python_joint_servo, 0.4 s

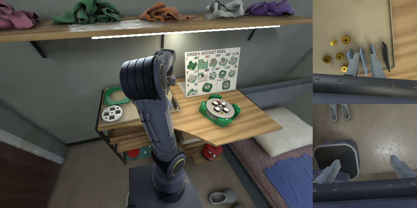R joints -12 -5 -24 109 -23 72 -5, 328 -348 842, 0 0 -100, 0 -100 0, 110. L joints 26 -11 -39 94 -15 77 10, 138 561 874, 1 0 -100, 96 -28 1, 23. Torso joints 295. Base. Head 78 47. Camera -13 78 1309, 14 67 -73, 98 -20 0
right.servo_j([-0.217, -0.084, -0.419, 1.910, -0.396, 1.261, -0.089])
right.gripper.move(0.110)
left.servo_j([0.446, -0.194, -0.674, 1.633, -0.268, 1.343, 0.175])
left.gripper.move(0.023)
torso.move(0.295)
base.move(0.000, 0.000, 0.000)
head.move(1.370, 0.821)

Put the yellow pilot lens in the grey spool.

right.servo_j([-0.217, -0.084, -0.419, 1.911, -0.396, 1.260, -0.088])
left.servo_j([0.455, -0.189, -0.940, 1.599, -0.216, 1.309, -0.090])
head.move(1.369, 0.821)
